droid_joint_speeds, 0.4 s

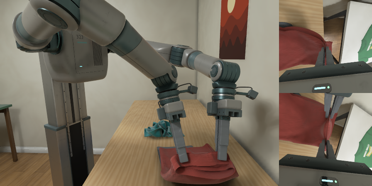R joints 96 21 -123 102 -112 66 53, 647 -133 983, 30 -15 -94, 54 -78 30, 8. L joints 77 7 -92 56 92 -64 -99, 742 -66 981, 5 -33 -94, 55 -78 30, 7. Torso joints 869. Base. Camera 822 -609 1276, -55 81 -18, 83 55 -4

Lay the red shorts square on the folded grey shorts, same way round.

[0.10, -0.13, 0.09, 0.16, 0.11, 0.12, 0.20, 0.96, 0.12, 0.32, -0.06, 0.56, -0.01, -0.04, 0.26, 0.95, -0.003, 0.000, 0.000, 0.000]
